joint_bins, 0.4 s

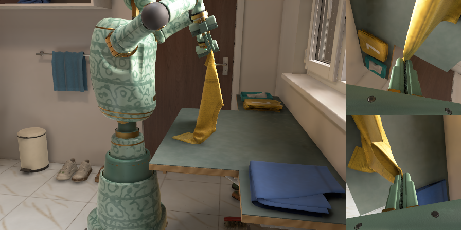R joints 122 50 -85 120 133 -107 13, 435 -172 1220, 36 15 -92, 93 2 37, 2. L joints 128 25 -112 120 130 -117 42, 433 165 1119, 33 43 -84, -93 -1 -37, 2. Torso joints 356. Base. Camera 501 -1559 1289, -16 95 -26, 99 16 1

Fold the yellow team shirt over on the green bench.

101 122 127 112 96 141 109 1 96 127 131 101 99 130 111 0 127 128 128 128
